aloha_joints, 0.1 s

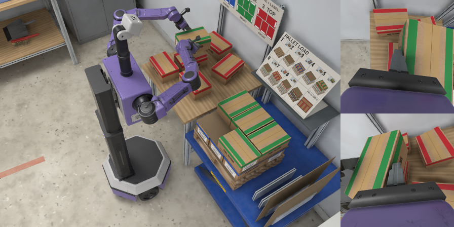R joints 101 -7 76 72 36 57 78, 610 215 282, 73 41 -55, 29 -91 -29, 0. L joints 115 68 67 94 71 63 5, 640 374 285, 60 -11 -79, -11 -99 5, 0. Torso joints 684. Base. Camera -230 -1188 1705, 24 55 -80, 90 -43 -2
[2.005, 1.189, 1.178, 1.639, 1.246, 1.097, 0.092, 0.00, 1.770, -0.115, 1.334, 1.263, 0.620, 0.992, 1.368, 0.00, 0.684, 0.000, 0.000, 0.000]

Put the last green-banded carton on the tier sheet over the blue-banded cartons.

[1.988, 1.095, 1.205, 1.678, 1.314, 1.063, 0.061, 0.01, 1.875, -0.006, 1.285, 1.510, 0.522, 1.228, 1.534, 0.00, 0.684, 0.000, 0.000, 0.000]
